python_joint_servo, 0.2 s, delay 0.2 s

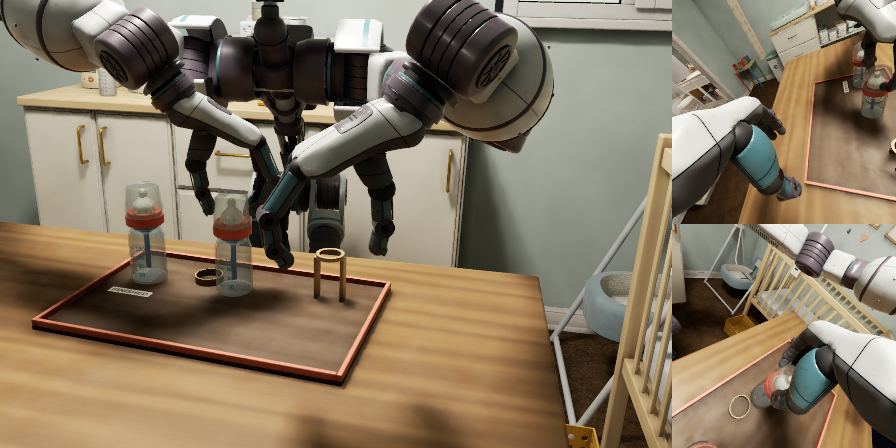R joints 153 29 -115 95 -36 54 120, 700 49 145, 1 0 -100, -26 97 0, 43, tips 22 25 153, 30 86 154, 6 90 154. L joints 123 34 -64 56 105 -87 -45, 927 224 178, -9 -4 -100, -35 94 -1, 88, tips 21 -4 153, 30 -112 155, 6 -112 155. Torso joints 266. Camera 1589 299 436, -94 -10 -33, -11 99 2
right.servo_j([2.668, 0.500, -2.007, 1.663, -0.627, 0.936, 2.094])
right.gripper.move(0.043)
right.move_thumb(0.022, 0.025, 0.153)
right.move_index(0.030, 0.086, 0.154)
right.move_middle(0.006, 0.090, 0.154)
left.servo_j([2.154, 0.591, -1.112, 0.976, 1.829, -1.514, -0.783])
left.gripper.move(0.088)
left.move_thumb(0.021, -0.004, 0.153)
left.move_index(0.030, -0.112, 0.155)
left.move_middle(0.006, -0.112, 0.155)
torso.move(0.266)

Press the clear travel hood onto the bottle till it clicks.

right.servo_j([2.673, 0.501, -1.999, 1.656, -0.617, 0.958, 2.096])
right.gripper.move(0.045)
right.move_thumb(0.022, 0.024, 0.153)
right.move_index(0.030, 0.087, 0.154)
right.move_middle(0.006, 0.091, 0.154)
left.servo_j([2.155, 0.592, -1.112, 0.977, 1.829, -1.514, -0.782])
left.move_middle(0.006, -0.113, 0.154)
